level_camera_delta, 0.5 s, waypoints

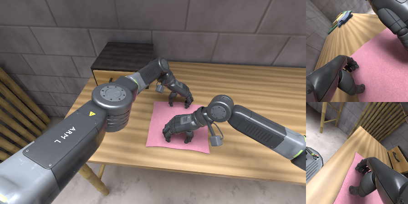R 94 536 296, -2 100 0, -99 -2 14, 54, tips 15 13 124, 21 81 125, 4 82 125, -12 82 122, -28 84 109. L 123 535 484, 2 100 0, -99 2 14, 55, tips 15 -12 124, 21 -81 125, 4 -82 125, -12 -82 122, -28 -84 110. Base. Head 6 43. Camera 556, -1 73 69, 100 1 0

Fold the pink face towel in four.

R500508499500499500501t500500500i500500500r500500500l500500500 L499508497500500501499t500500500i500500500m500499500r500500500 B500500500 E501500
